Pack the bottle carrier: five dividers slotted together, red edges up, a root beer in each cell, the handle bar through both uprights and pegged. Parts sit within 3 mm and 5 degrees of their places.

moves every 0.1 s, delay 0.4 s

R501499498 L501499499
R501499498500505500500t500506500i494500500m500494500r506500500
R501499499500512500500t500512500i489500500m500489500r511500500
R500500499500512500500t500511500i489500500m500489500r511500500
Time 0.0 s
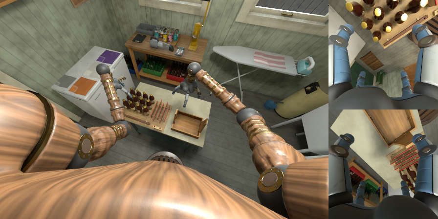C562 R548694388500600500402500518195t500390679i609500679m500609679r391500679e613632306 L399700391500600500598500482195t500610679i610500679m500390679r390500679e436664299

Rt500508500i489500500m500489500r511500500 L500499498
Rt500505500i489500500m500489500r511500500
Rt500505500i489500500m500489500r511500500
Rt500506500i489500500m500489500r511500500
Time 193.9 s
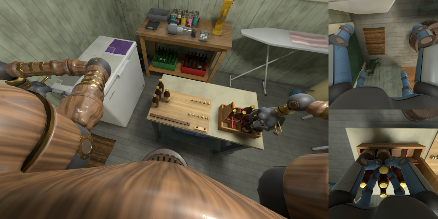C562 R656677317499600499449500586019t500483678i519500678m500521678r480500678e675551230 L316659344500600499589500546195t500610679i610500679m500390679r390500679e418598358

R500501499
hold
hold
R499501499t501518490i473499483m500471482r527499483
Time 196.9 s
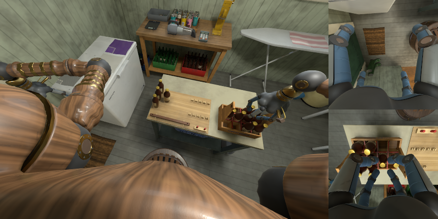C562 R636648327500600499449500586043t500469678i530500679m500531679r470500679e673534240 L316659344500600499589500546195t500610679i610500679m500390679r390500679e418599358

R452503522e490510551
R452504522e487511552
R453505521e485511550
R453506521e482513550
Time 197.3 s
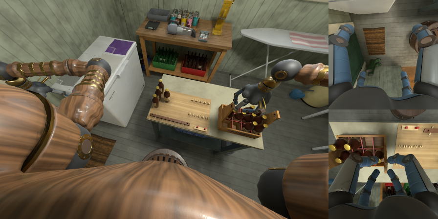C562 R614647337500600499449501586043t500469678i530500679m500531679r470500679e670534260 L316659343500600499589500546195t500610679i610500679m500390679r390500679e418599358

R452506521501500500500e480513549
R453506522e476513549
R453506521e474514547
R453506521e472514545
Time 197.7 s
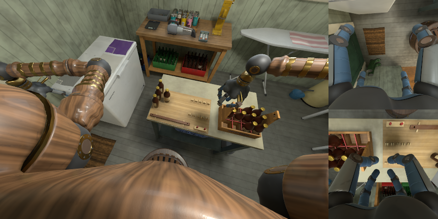C562 R593650347500600499449501586043t500469678i530500679m500531679r470500679e663538282 L316659343500600499589500546195t500610679i610500679m500390679r390500679e418599358

R453506521e470514543
R453506521e466513542
R453506521e465513539
R453506521e463515537
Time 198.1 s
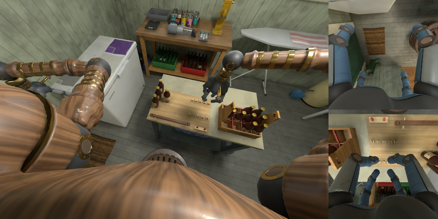C562 R571653356500600499449501586043t500469678i530500679m500531679r470500679e652543302 L316659343500600499589500546195t500610679i610500679m500390679r390500679e418599358

R454506521e462515534
R454506521e460514532
R453507521e458513530
R454506522e456514528
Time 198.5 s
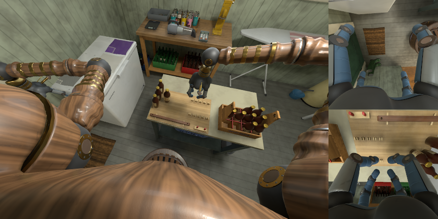C562 R550656366500600499449501586043t500469678i530500679m500531679r470500679e636549320 L316659343500600499589500546195t500610679i610500679m500390679r390500679e419599357

R454506521501501500500e455514525
R454507521e455514522
R457511520e456517519
R463516517e459519515
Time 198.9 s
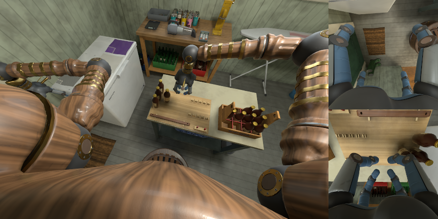C562 R529660376500600499449501586043t500469678i530500679m500531679r470500679e617555333 L317660343500600499589500546195t500610679i610500679m500390679r390500679e419599357

R477520510e472518509
R492518503e486514504
R500510500
R502503498
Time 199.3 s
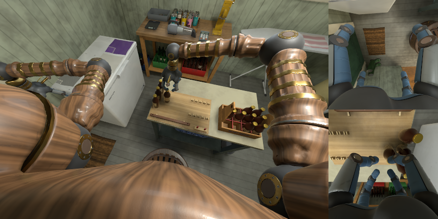C562 R509665385501600498450502586043t500469678i530500679m500531679r470500679e598561341 L317660343500600499589500546195t500610679i610500679m500390679r390500679e419599357

hold
hold
hold
hold
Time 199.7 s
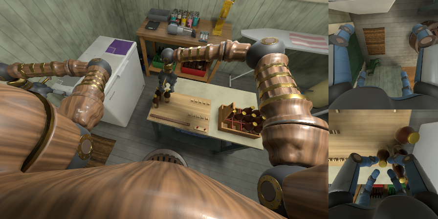C562 R507671386500600499450501586043t500469678i530500679m500531679r470500679e595565342 L317660343500600499589500546195t500610679i610500679m500390679r390500679e419599357

R502499499
hold
hold
hold
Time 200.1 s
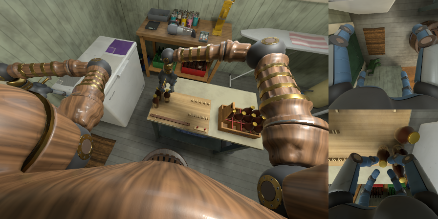C562 R507671386500600499450501586043t500469678i530500679m500531679r470500679e595565342 L317661343500600499589500546195t500610679i610500679m500390679r390500679e419599357

R501511498t500502501i497500500m500497500r502500500
R501522498t500504501i495500500m500494500r504500500
R501519498t500504500i495500500r504500500
R502509499t500506500i495500500m500494500r505500500
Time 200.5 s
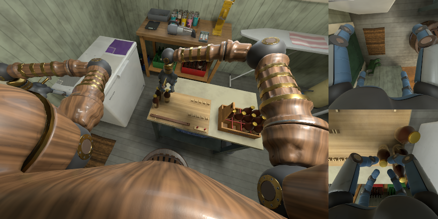C562 R507671386500600499450501586043t500469678i530500679m500531679r470500679e595565342 L317660343500600499589500546195t500610679i610500679m500390679r390500679e419599357

R502502499t500506500i495500500m500494500r505500500
R501500498t500505500i495500500m500494500r505500500
Rt500506500i494500500m500494499r505500500
Rt500505500i494500500m500499499r505500500
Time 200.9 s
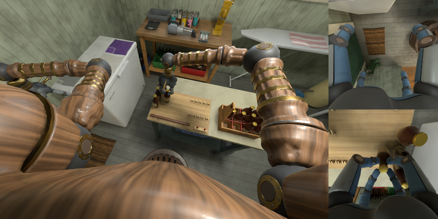C562 R507679386500600499450501586032t500474679i525500679m500526679r474500679e594570342 L317661343500600499589500546195t500610679i610500679m500390679r390500679e419599357

Rt500504498i493500497m500491496r506500497
Rt500513492i479500487m500476487r520499488
Rt500522485i467500477m500464476r532499478
Rt500525483i464500474m500462473r535500475
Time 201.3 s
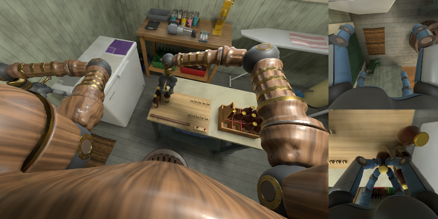C562 R507679386500600499450501586024t500479680i521500680m500522680r478501679e594570342 L317660343500600499589500546195t500610679i610500679m500390679r390500679e419599357

Rt500519488i472500481m501470480r528501482
R501496499t500516490i475500484m501473484r525501485
R501486499e499492501
R503474497t500518489i474500483m501471482r526501483e504484500
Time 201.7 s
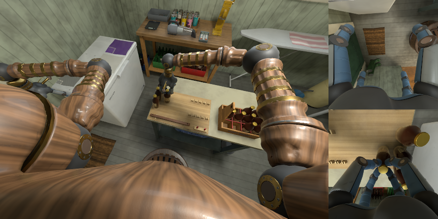C562 R507679386500600499450501586020t500481678i519500679m499520679r480500678e594571342 L317660343500600499589500546195t500610679i610500679m500390679r390500679e419599357

R515466490t500520487i470500480m501468479r530501480e516479496
R528465480t500523486i467500477m502465476r533501478e530477491
R538475474t500524485i466500476m502463475r534502476e540483485
R543487470i466500475m502463474e543489481
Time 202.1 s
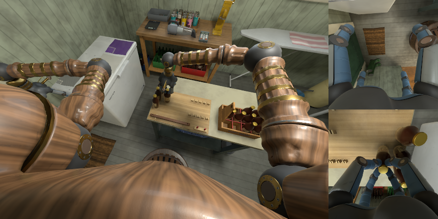C562 R508673386500600500450500586020t500481678i519500679m499520679r480500678e596566341 L317660343500600499589500546195t500610679i610500679m500390679r390500679e419599357

R545490469t500523485e541488479
R545492468e540488477
R545491469e540488474
R545490469e539489472
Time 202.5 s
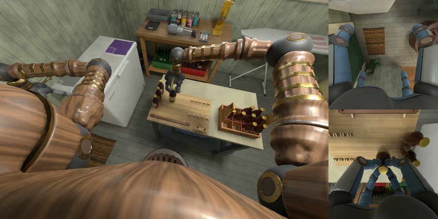C562 R523664376500600500450500586020t500481678i519500678m500520679r480500678e613558335 L317661343500600499589500546195t500610679i610500679m500390679r390500679e419599357

R545492468499499500500e538490469
R546491469e537488466
R546491468e535488464
R545490469e533487462
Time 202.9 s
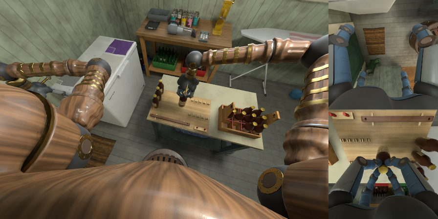C562 R543660363500600500450500586020t500481678i519500678m499520679r480500678e632552323 L317660343500600499589500546195t500610679i610500679m500390679r390500679e419599357

R545491469e530487460
R545492469e530487456
R545491469e527486454
R545491469e524486452
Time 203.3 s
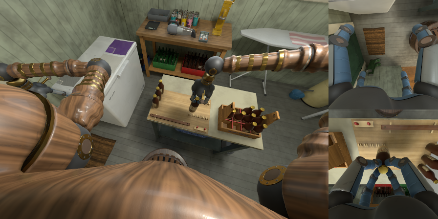C562 R563657350500600500449500586019t500481678i519500678m499520679r480500678e649546306 L316661343500600499589500546195t500610679i610500679m500390679r390500679e418599357

R545491469e521485450
R545491468e518485447
R545491469e515485446
R545491470i467502476m497464475r534497476e511485446
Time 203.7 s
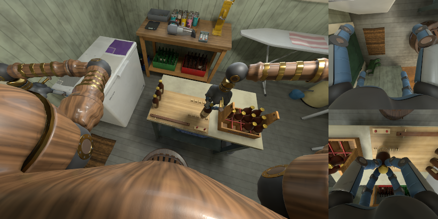C562 R583654337500600500449500586019t500481678i519500678m501520679r480501678e662539284 L316661343500600499589500546195t500610679i610500679m500390679r390500679e418599357

R548493476e508487448
R550496482i467503477m495464475r534495476e505490453
R552498491e502494464
R553501499e502500473
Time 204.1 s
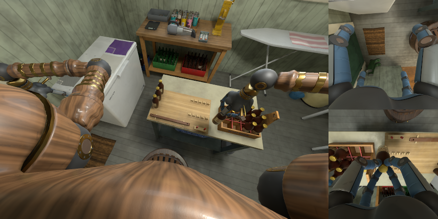C562 R600651325500600500449500586019t500481678i518498678m504520679r480504678e668534265 L316660343500600499589500546195t500610679i610500679m500390679r390500679e418599358

R552506503i467504477m494464475r535495476e502504482
R547510503e503508487
R530513501i467505477m493464475r535494476e503511496
R513515500e503511504
